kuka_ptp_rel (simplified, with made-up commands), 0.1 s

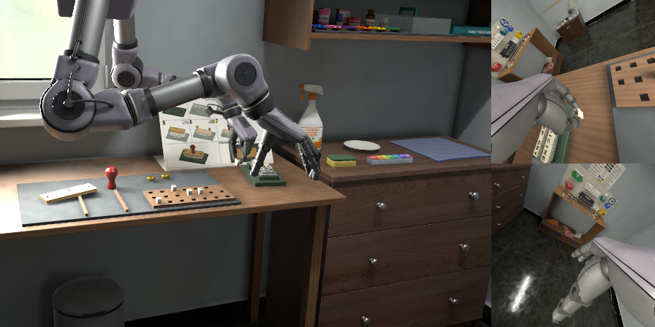R joints -19 28 129 16 -71 18, 385 -348 1072, 0 0 -100, 100 0 0, 96, tips 15 -12 123, 26 105 124, 5 106 125, -16 106 122, -40 102 103. L joints -6 20 93 41 -66 -49, 396 338 894, -7 10 -99, -71 69 12, 4, tips 14 -34 124, 22 -61 125, 5 -45 63, -12 -43 56, -28 -40 51. Torso joints 668. Base. Camera 127 -1410 1413, 16 94 -29, 99 -15 6

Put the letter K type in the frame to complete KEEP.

R: PTP_REL {A1 0.05, A2 -0.03, A3 -0.02, A4 0.00, A5 -0.02, A6 -0.03}
L: PTP_REL {A1 1.66, A2 -1.43, A3 -1.60, A4 -5.36, A5 1.21, A6 7.91}
L: GRIP(0.0)
